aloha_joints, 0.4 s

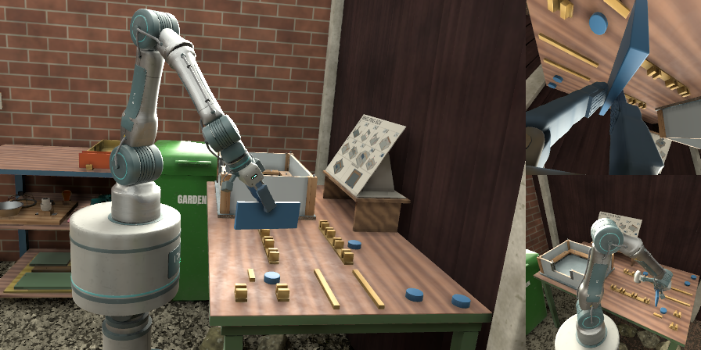R joints 37 7 131 56 38 -107, 453 -161 951, 53 25 -81, -43 90 0, 10. Torso joints 81. Base. Camera 459 -1329 1312, -2 97 -23, 100 4 7
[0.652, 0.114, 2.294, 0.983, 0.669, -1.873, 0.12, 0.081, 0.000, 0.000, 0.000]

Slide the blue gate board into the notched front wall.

[0.444, -0.019, 2.357, 0.873, 0.694, -1.733, 0.00, 0.081, 0.000, 0.000, 0.000]
